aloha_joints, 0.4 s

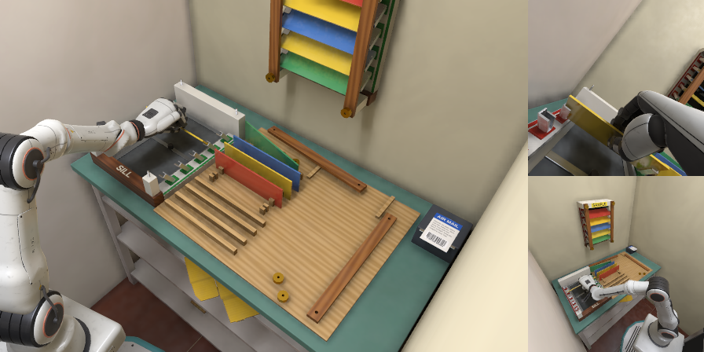R joints -16 20 110 -135 39 129, 794 100 89, 57 -13 -81, 79 -17 59, 0, tips 21 57 176, 33 77 178, 9 77 177, -15 61 79, -31 60 72. Torso joints 347. Base. Camera -129 -638 1034, 64 28 -72, 42 -91 2
[-0.273, 0.345, 1.926, -2.365, 0.675, 2.252, 0.00, 0.021, 0.057, 0.176, 0.033, 0.077, 0.178, 0.009, 0.077, 0.177, -0.015, 0.061, 0.079, -0.031, 0.060, 0.072, 0.347, 0.000, 0.000, 0.000]

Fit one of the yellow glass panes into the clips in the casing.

[-0.269, 0.380, 1.912, -2.402, 0.681, 2.284, 0.00, 0.026, 0.091, 0.161, 0.030, 0.060, 0.171, 0.007, 0.061, 0.169, -0.015, 0.061, 0.079, -0.031, 0.060, 0.072, 0.347, 0.000, 0.000, 0.000]
